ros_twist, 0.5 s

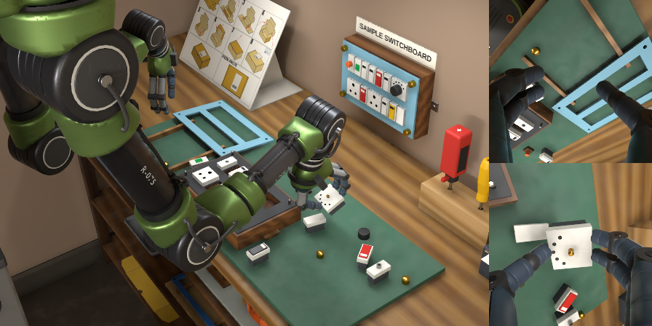R 587 -96 108, 49 10 -86, 87 -12 48, 39, tips 0 -28 145, 12 28 146, -12 28 147. L 462 386 166, 0 0 -100, 73 69 0, 56, tips 0 37 146, 12 -36 146, -12 -36 147. Base. Camera -122 -948 1006, 41 69 -59, 84 -55 -6

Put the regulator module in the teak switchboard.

right_twist: {linear: {x: -0.030, y: 0.100, z: 0.001}, angular: {x: -0.65, y: -0.06, z: 1.50}}
right_gripper: {position: 0.024}
right_thumb: {thumb_x: 0.000, thumb_y: 0.000, thumb_z: 0.000}
right_index: {index_x: 0.000, index_y: 0.000, index_z: 0.000}
right_middle: {middle_x: 0.000, middle_y: 0.000, middle_z: 0.000}
left_twist: {linear: {x: 0.000, y: 0.001, z: 0.000}, angular: {x: 0.00, y: 0.00, z: 0.00}}
left_gripper: {position: 0.056}
left_thumb: {thumb_x: 0.000, thumb_y: 0.000, thumb_z: 0.000}
left_index: {index_x: 0.000, index_y: 0.000, index_z: 0.000}
left_middle: {middle_x: 0.000, middle_y: 0.000, middle_z: 0.000}
cmd_vel: {linear: {x: 0.000, y: 0.000}, angular: {z: 0.000}}
